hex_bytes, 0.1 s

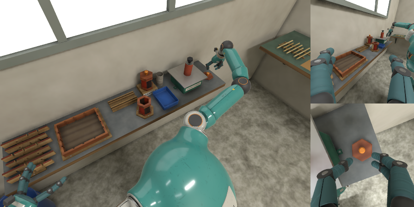R 419 824 990, -7 95 30, 98 0 22, 44, tips 0 -31 145, 12 30 146, -12 30 147. L -420 687 199, 32 7 94, 94 4 -33, 126, tips 0 75 145, 12 -74 147, -12 -74 147. Base. Camera 937, 0 78 62, 100 0 0

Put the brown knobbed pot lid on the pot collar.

7F880E8967EE81D838A6E800800800800800800800800800800800800800800800000800800800800800800800800800800800800
